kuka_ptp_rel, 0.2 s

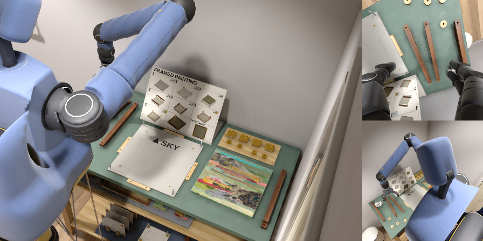R joints 105 10 -122 110 -58 5 123, 638 58 226, -1 -1 -100, 44 90 -1, 130, tips 0 -77 177, 15 75 178, -15 75 178. Torso joints 927. Base. Camera -647 -852 1571, 66 27 -70, 42 -91 5

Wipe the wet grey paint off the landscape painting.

PTP_REL {A1 -0.58, A2 -0.59, A3 0.63, A4 -2.33, A5 -0.57, A6 0.57, A7 2.48}
GRIP(115.2)
SET_thumb({thumb_x 0.0, thumb_y 3.3, thumb_z 0.2})
SET_index({index_x 0.0, index_y -6.1, index_z 0.2})
SET_middle({middle_x 0.0, middle_y -6.1, middle_z 0.2})
